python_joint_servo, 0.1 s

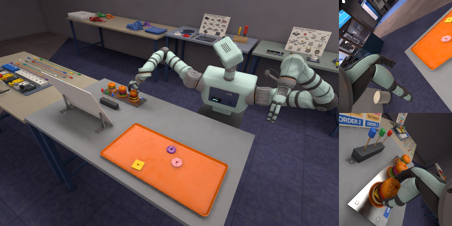R joints 100 138 -91 125 -147 110 -111, 301 -593 82, 0 -1 -100, -8 -100 1, 57, tips 13 5 105, 18 74 105, 3 74 106. L joints 123 83 -54 105 140 -128 98, 483 242 331, 0 0 -100, -100 0 0, 81, tips 13 10 103, 18 -89 104, 3 -90 105. Torso joints 137. Base. Camera 1229 124 782, -72 -33 -61, -45 89 4
right.servo_j([1.749, 2.404, -1.595, 2.188, -2.564, 1.928, -1.938])
right.gripper.move(0.057)
right.move_thumb(0.013, 0.005, 0.105)
right.move_index(0.018, 0.074, 0.105)
right.move_middle(0.003, 0.074, 0.106)
left.servo_j([2.153, 1.455, -0.945, 1.840, 2.451, -2.231, 1.707])
left.gripper.move(0.081)
left.move_thumb(0.013, 0.010, 0.103)
left.move_index(0.018, -0.089, 0.104)
left.move_middle(0.003, -0.090, 0.105)
torso.move(0.137)
base.move(0.000, 0.000, 0.000)

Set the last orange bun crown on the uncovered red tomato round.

right.gripper.move(0.064)
right.move_thumb(0.013, 0.001, 0.105)
right.move_index(0.018, 0.078, 0.105)
right.move_middle(0.003, 0.079, 0.106)
